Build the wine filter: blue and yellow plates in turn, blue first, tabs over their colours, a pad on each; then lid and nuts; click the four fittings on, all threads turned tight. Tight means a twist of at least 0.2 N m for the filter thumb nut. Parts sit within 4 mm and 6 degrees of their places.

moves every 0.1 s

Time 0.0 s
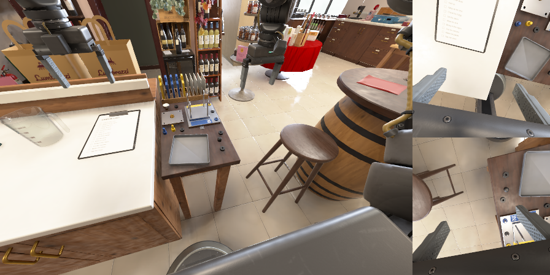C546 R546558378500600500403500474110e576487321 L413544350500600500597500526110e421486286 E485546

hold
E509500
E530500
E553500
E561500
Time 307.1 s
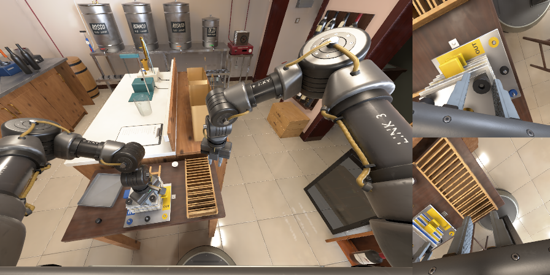C546 R508625335500600500597500475030e560523327 L437663311500600500462500408036e383566314 E500546

L500500500500433500500
L500499500500433500500e499502499
L499500500500433500500
L500500500500434500500
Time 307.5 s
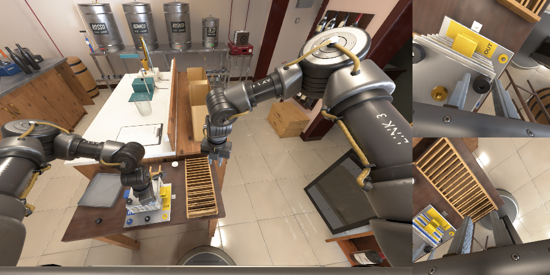C546 R508625335500600500597500475030e560523327 L437663311500600500549500413036e382567314 E500546

L500500499500437500464
L501499500500457500500e499501500
L500500500500484500500
L500500500500520500500
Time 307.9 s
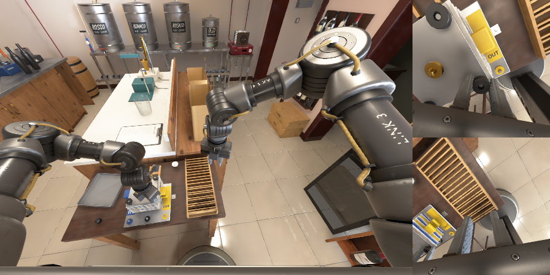C546 R508625335500600500597500475030e560523327 L437663311500600500582500443026e382568313 E500546

L500500499500547500500e500496501
L500500500500563500500
L500500500500567500500
L500500500500567500500e500495502
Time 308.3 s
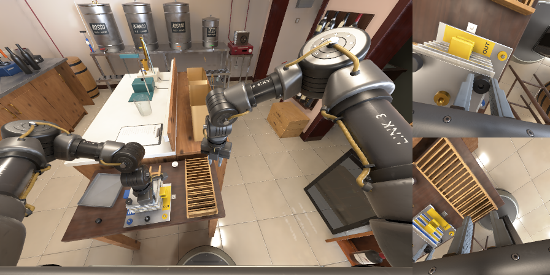C546 R508625335500600500597500475030e560524327 L437663311500600501515501401025e382567314 E500546

L500500500500566500500
L500500500500567500500
L500500501500567500500
L500500501500567500500e502495502
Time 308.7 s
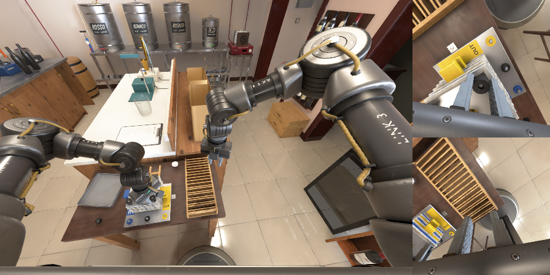C546 R508625335500600500597500475030e560523327 L437663311500600500440500420025e383566314 E500546

L500500501500567500500
L500500501500567501500
L500500502500566501500
L500500502500566500500e504494503
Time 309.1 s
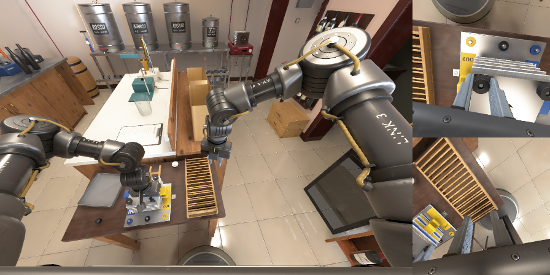C546 R508625335500600500597500475030e560523327 L437663311500600500400500508025e383565315 E500546

L501500502500567500500
L501500502500566500500
L501500502501567500500
L501500501501567500500e504495503
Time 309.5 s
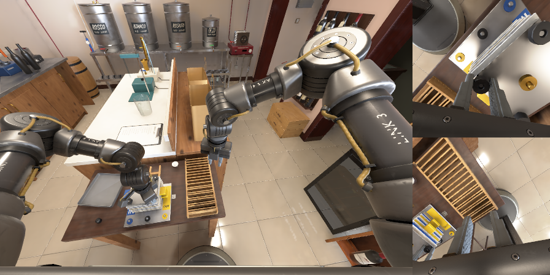C546 R508625335500600500597500475030e560523327 L437663311500600500444500583025e384563315 E500546

L502500501501567500500
L502500501501567500500
L502500501501567500500
L502500501501567500500e504495503
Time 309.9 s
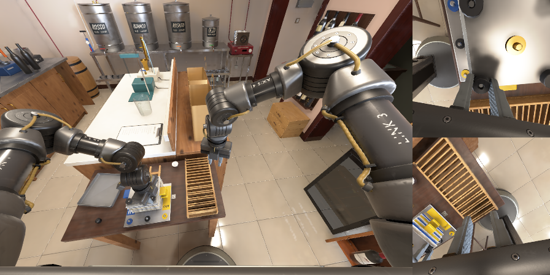C546 R508625335500600500597500475030e560523327 L437663311500600500530500595025e385561316 E500546

L502500500500566500500
L501500500500558500500
L500500501500549500500
L500500501500533500500
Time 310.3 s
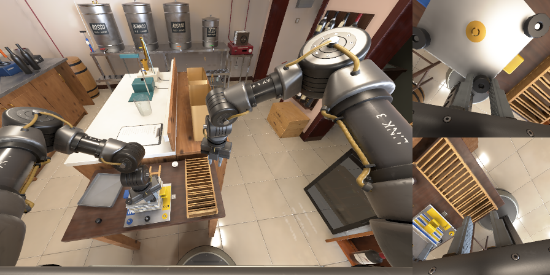C546 R508625335500600500597500475030e560523327 L436664311500600500585500552026e386560317 E500546

L501500501500519500500
L501500500500511500500
L501500500500509500500
L501500500500509500500
